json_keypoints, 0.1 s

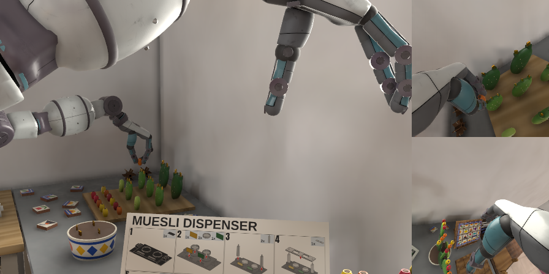R 697 -651 560, 8 -6 -99, 80 -59 10, 119, tips 21 -14 152, 30 130 154, 6 130 155. L 748 697 144, 0 3 -100, -100 -8 0, 8, tips 21 -41 153, 35 -70 156, 9 -70 154. Camera 363 -1115 629, 34 92 -21, 94 -35 1
{"right": {"points": [686.9, -644.0, 679.4, 641.3, -610.2, 552.8, 752.2, -692.8, 567.2], "thumb": [21.3, -13.6, 151.9], "index": [29.9, 129.6, 153.6], "middle": [5.8, 130.3, 154.5]}, "left": {"points": [748.6, 693.9, 264.2, 734.4, 696.1, 144.2, 762.5, 698.2, 144.2], "thumb": [20.8, -41.3, 153.4], "index": [34.8, -70.2, 155.7], "middle": [9.1, -69.6, 154.2]}}

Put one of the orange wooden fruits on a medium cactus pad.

{"right": {"points": [686.8, -643.9, 679.4, 641.2, -610.1, 552.9, 752.1, -692.7, 567.2], "thumb": [21.2, -13.5, 151.9], "index": [30.0, 129.5, 153.6], "middle": [5.7, 130.2, 154.5]}, "left": {"points": [748.6, 694.1, 262.7, 738.6, 697.1, 142.7, 758.6, 698.5, 142.8], "thumb": [23.3, -49.1, 151.5], "index": [33.2, -64.6, 153.9], "middle": [9.0, -68.1, 153.6]}}
